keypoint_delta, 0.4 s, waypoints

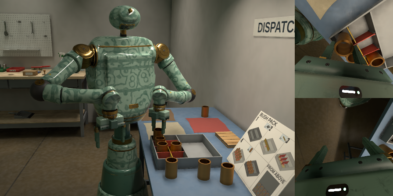R -158 479 1087, 0 100 0, 84 0 54, 110. L 69 530 1376, -1 100 1, 77 1 -64, 55. Base. Camera 634, 0 24 97, 100 -1 0

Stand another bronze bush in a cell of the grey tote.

R500500501 L500509500491499508507499494 B500500500
